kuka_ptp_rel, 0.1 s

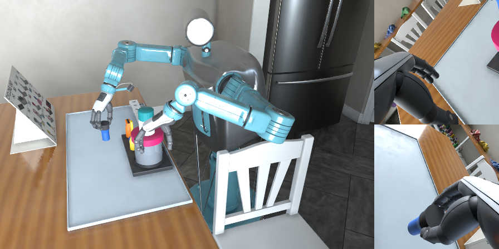R joints 112 24 -95 96 71 -58 43, 593 -10 134, 1 0 -100, 81 59 1, 37, tips 15 20 125, 21 72 126, 4 71 125. L joints 137 86 -100 121 91 -73 19, 481 362 217, -1 0 -100, -96 30 1, 74, tips 15 -2 125, 21 -91 126, 4 -91 125. Torso joints 167. Base. Camera 728 1234 804, -33 -81 -49, -92 38 0

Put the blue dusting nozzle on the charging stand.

R: PTP_REL {A1 0.67, A2 0.95, A3 -0.03, A4 4.71, A5 -1.37, A6 -1.43, A7 3.92}
R: GRIP(22.0)
R: SET_thumb({thumb_x -0.6, thumb_y -1.7, thumb_z -0.6})
L: PTP_REL {A1 0.09, A2 -0.07, A3 0.07, A4 -0.09, A5 0.09, A6 -0.10, A7 -0.02}
L: GRIP(74.6)
SET_torso({t1 -0.9})
